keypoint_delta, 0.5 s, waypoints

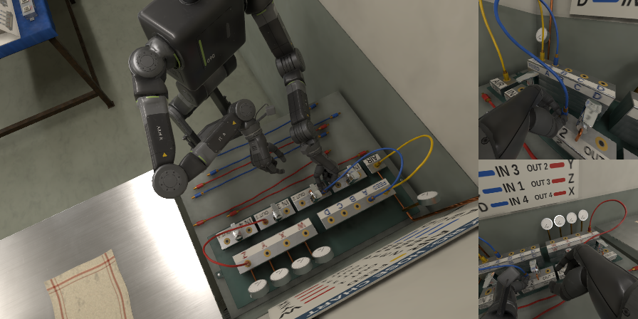R 84 896 335, 68 72 -15, -16 -5 -99, 13, tips 15 27 124, 15 67 125, 6 43 74, -10 40 66, -22 39 60. L 239 1023 289, -11 71 -70, -97 8 22, 0, tips 21 -39 122, 16 -57 125, 7 -45 63, -10 -43 56, -22 -42 51. Base. Camera 1076, -6 93 37, 100 7 0

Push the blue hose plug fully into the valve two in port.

R500500498500501497501501506t500500499i500500500m500500500r500500500l500500500 L501499495498502504498502504t499471485i507533481m500500500r500500500l500500500 B500500500
